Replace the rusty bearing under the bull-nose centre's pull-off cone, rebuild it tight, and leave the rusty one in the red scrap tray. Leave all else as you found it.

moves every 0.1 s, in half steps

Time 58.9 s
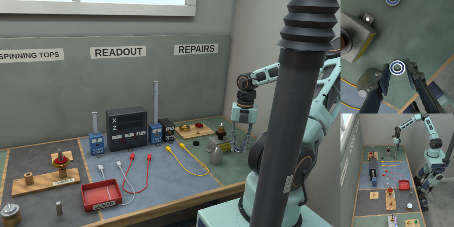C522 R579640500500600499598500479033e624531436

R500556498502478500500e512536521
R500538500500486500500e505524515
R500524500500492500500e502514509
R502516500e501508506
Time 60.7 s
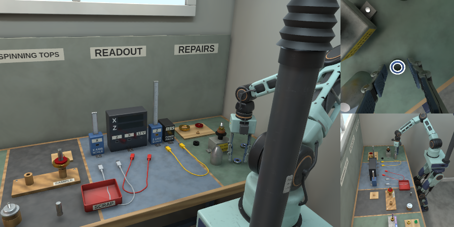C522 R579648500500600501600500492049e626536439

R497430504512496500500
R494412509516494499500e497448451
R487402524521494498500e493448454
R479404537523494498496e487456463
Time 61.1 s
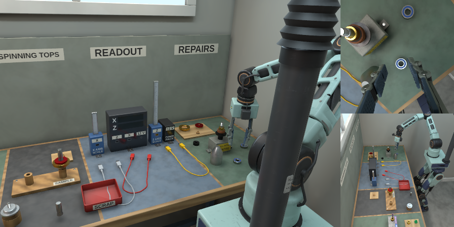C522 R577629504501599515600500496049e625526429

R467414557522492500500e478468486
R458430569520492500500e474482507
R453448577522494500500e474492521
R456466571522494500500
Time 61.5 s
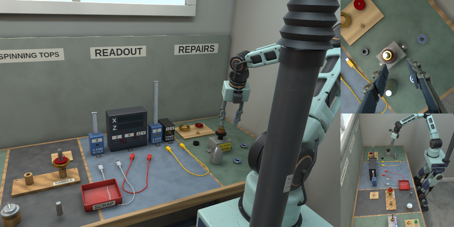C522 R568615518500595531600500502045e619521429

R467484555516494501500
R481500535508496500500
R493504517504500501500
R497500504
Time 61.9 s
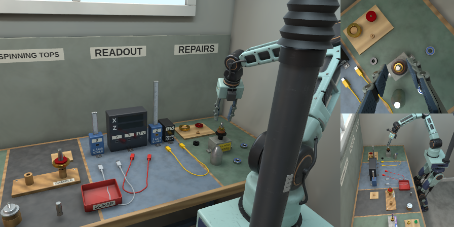C522 R564614525499593536600500504045e616522433

R500500500502500500500
R500500500
R500504500
R500520500
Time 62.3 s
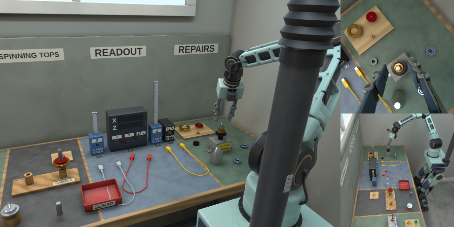C522 R564615525499593536600500504045e616522433

R498538500
R498546502
R500540500500500500467
R500524500
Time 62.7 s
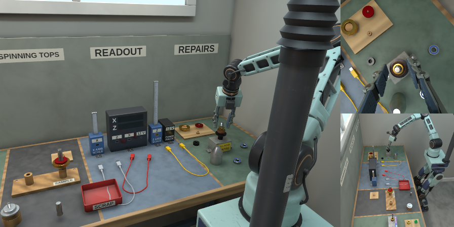C522 R564624525499593536600500504041e616524436

R500510498
R500502500
hold
hold
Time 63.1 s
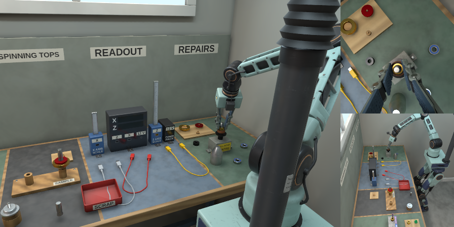C522 R564624525499593536600500504023e616525437

hold
hold
R500484500
R500468500
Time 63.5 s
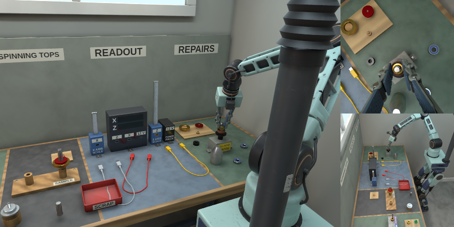C522 R564622525498593536600500504023e616524436

R500458500
R502458498
R516462493500504500500e508490477
R536472482500506500500
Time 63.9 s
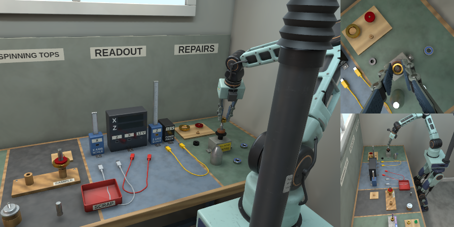C522 R566614524499593537600500502023e617521432

R559498470500508502500
R578526462498512500500
R583552461498512500500
R574568463498510500500
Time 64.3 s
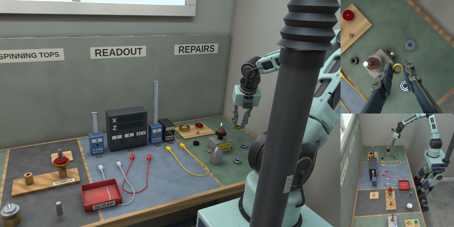C522 R582620516502593536600500494023e623520423

R559584470498512500500
R543594480498512500500e515524515
R525594488498510500500e512532531
R514586492500510500500e505532536
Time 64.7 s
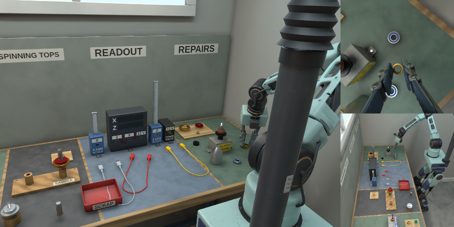C522 R590640512504594534599500486023e626525425

R507568497e502526533
R502546498500504498500e501520525
R500528500e499514516
R498518500
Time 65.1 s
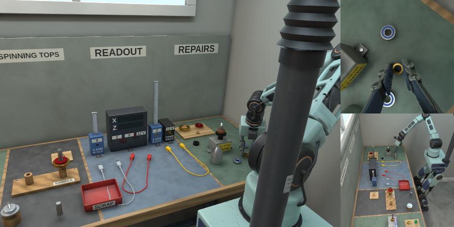C522 R591650512506594534599500483023e627530431

hold
hold
R500502498
R500500498500500500517
hold
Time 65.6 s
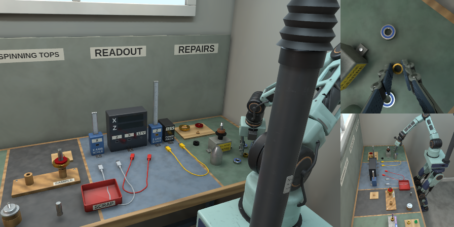C522 R591650512506594534599500483025e627530431

hold
hold
hold
hold
R500482500497510504500
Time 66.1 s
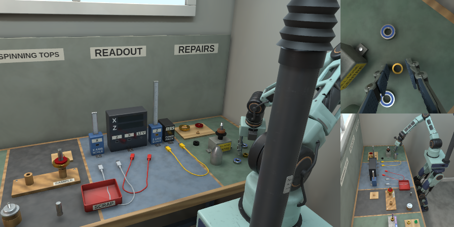C522 R591650512506594534599500483040e627530431

R498464502496522509500
R493446505493540517500
R486432508490558522504
R473426513488572522500e479480504
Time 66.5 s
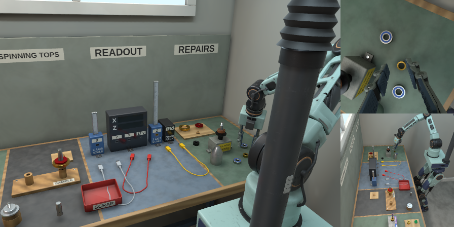C522 R590639513504596528589509455041e625525428

R462430519486578520510
R450438525484580517500
R441444530485580515506
R435452532485582513500
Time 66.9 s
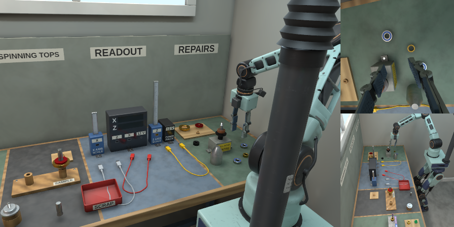C522 R579625518504599514547511412056e615522435

R437458533486580512500
R446468528486572510500e454516548
R455478522488562510500
R468492516493544507500
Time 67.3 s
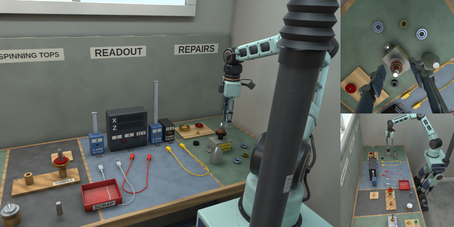C522 R567617524501600502494502400055e604525445

R475500514496528501500
R486502508498514500500
hold
hold
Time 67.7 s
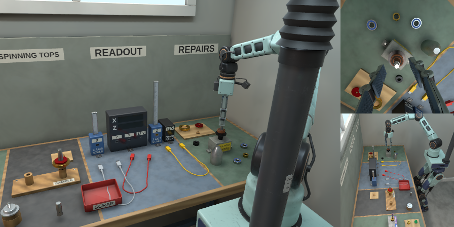C522 R564617525500600500480500402055e601526448

hold
R500522500
R502542500
R502548500
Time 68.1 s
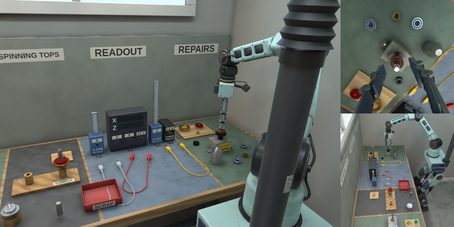C522 R564622525500600500481500402055e602528449

R500540500500500500468
R500524500
R500510500
hold
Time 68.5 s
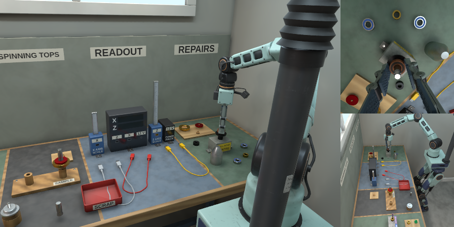C522 R564628525500600500481500402034e602530451

hold
R500492500500452500500
R500486500500406500500
R500482502500388500500e526522503
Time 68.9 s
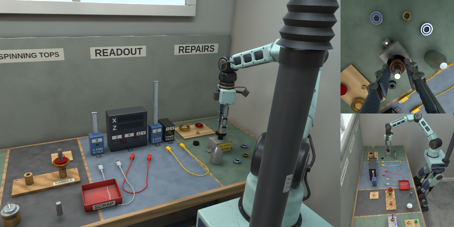C522 R564627526500600500515500401034e604531451

R500482502500390500500e526524503
R500484502500388502500e524522503
R500484500502388502500e522520502
R498486500502388500500e520522502
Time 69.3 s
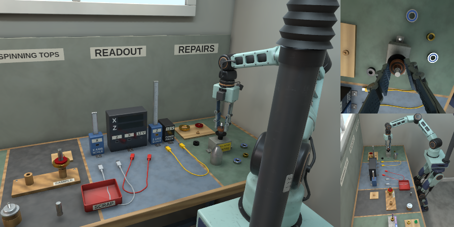C522 R564625526500600500583500444033e609537452

R498486500500388500500
R498486500500388500500
R498486500500388502500
R498486498500388502500
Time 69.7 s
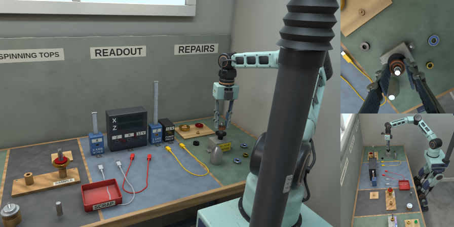C522 R564624526500600500597500524033e612542453

R498488498500388500500e515524505
R500488498500388500500
R500488498500388500500
R500488498500388500500
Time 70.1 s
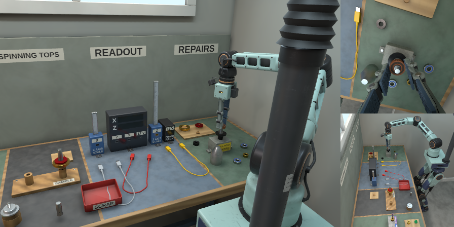C522 R564622526500600500547500588033e615547454

R500486498500388500500
R500486498500388502500e509522504
R500486498500388502500e509524504
R502488498500388500500e507522503
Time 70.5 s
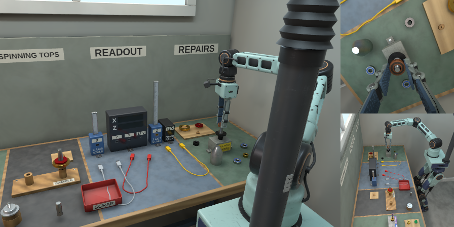C522 R564621526499600500467500594033e617551455

R502488498500388500500
R502488498500388500500
R502490498500388500500
R500490498500388500500
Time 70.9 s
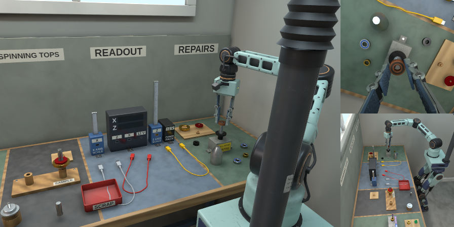C522 R564618525500600500407500538033e618554456

R500490498500396500500e501516506
R500484498500436500500
R500482500500476500500
R500486500
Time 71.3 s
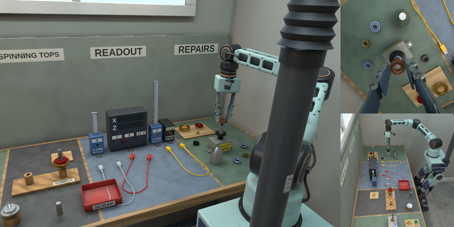C522 R564615525500600500401500489033e618556456

hold
hold
R488494490500502500500
R472488478500506500500
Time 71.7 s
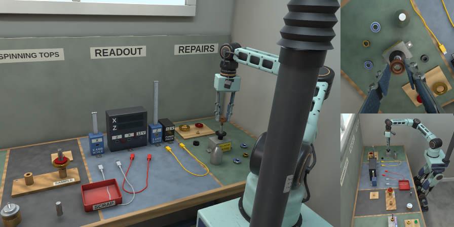C522 R563614525500600500401500489033e618555456

R452490464500514500500
R434498451500522500500
R423504443498526500500
R416506437498526500500e480490508
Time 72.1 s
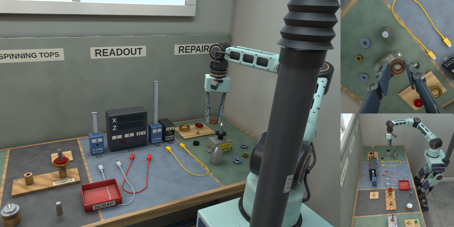C522 R550613515500600500400500504034e616551456

R415508435500524502500
R415508435500522502500
R416508437498522502500
R416510437498524502500
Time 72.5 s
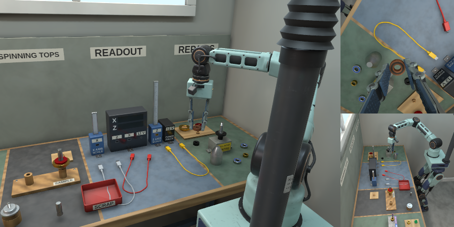C522 R532615500500600500402500521034e609548458

R415510435500524502500e456488516
R415510435500524500500e452490517
R415510435500524500500e442486517
R414508437500522502500e440484515
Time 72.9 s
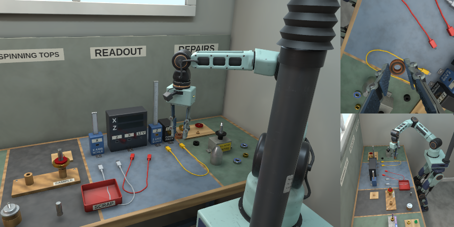C522 R514617486501600500408501539034e598544462

R415508435500522502500e434486514
R415510435500524502500e429486511
R415510435500524502500e425488508
R416508437500522502500e423492508
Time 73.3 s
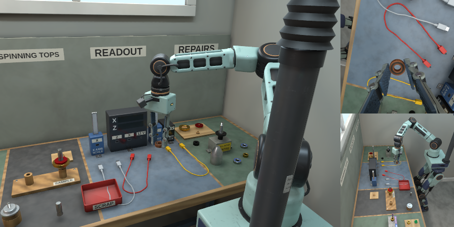C522 R495620472500600500416500554034e582541464

R416508437500522500500
R416510437500524502500
R415510435500524502500
R415508435500522502500
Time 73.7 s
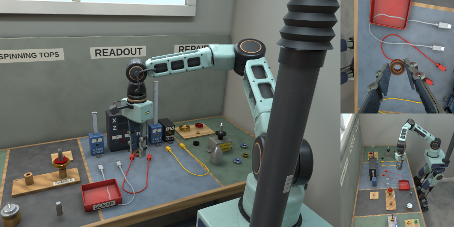C522 R477622458500600500427500568034e564539464

R415510435500522502500e410502489
R416510437500524502500e413508486
R416514437500526502500e412508479
R420520438500528500500e413510475
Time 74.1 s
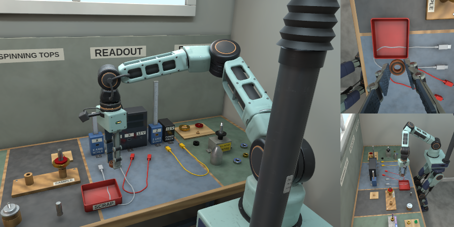C522 R458624444500600500440501580034e544540461

R429532446500524500500e423516477
R443540457502520502500e438520482
R466540475502516502500
R486530489500510502500
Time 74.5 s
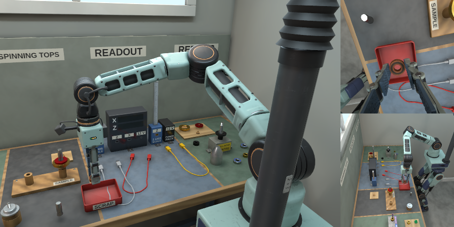C522 R446632434501600500454500589033e529544456

R496518497
hold
hold
hold
hold
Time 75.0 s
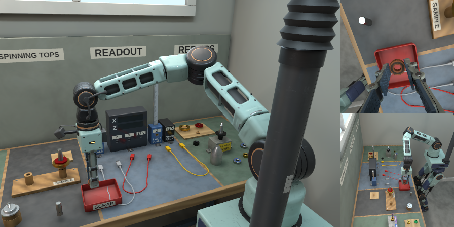C522 R446635434500600500455500589033e529545457

R506512503
R511526504
R513544505
R514552503
